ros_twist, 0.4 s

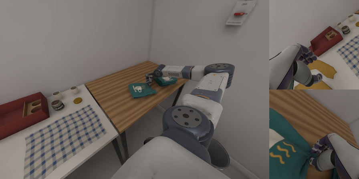R 420 -690 22, 3 -2 -100, 87 -49 4, 7, tips 16 38 123, 21 59 125, 4 60 125, -13 59 122, -28 61 109. L 485 265 267, 25 -6 -97, -94 22 -26, 41, tips 15 -18 124, 21 -75 126, 4 -75 125, -12 -75 121, -28 -77 109. Base. Head -52 40. Camera 102 -67 528, 47 -60 -64, -79 -62 0

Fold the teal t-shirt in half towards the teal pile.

right_twist: {linear: {x: -0.013, y: -0.033, z: -0.002}, angular: {x: 0.00, y: 0.00, z: -0.01}}
right_gripper: {position: 0.027}
right_thumb: {thumb_x: -0.003, thumb_y: -0.014, thumb_z: 0.001}
right_index: {index_x: 0.000, index_y: 0.014, index_z: -0.001}
right_middle: {middle_x: 0.000, middle_y: 0.012, middle_z: 0.001}
right_ring: {ring_x: 0.000, ring_y: 0.015, ring_z: 0.001}
right_little: {little_x: 0.002, little_y: 0.013, little_z: 0.000}
left_twist: {linear: {x: 0.000, y: 0.000, z: 0.000}, angular: {x: 0.00, y: 0.00, z: 0.00}}
left_gripper: {position: 0.042}
left_thumb: {thumb_x: 0.000, thumb_y: 0.000, thumb_z: 0.000}
left_index: {index_x: 0.000, index_y: 0.000, index_z: 0.000}
left_middle: {middle_x: 0.000, middle_y: 0.000, middle_z: 0.000}
left_ring: {ring_x: 0.000, ring_y: 0.000, ring_z: 0.000}
left_little: {little_x: 0.000, little_y: 0.000, little_z: 0.000}
cmd_vel: {linear: {x: 0.000, y: 0.000}, angular: {z: 0.000}}
head: {pan: 0.00, tilt: 0.00}
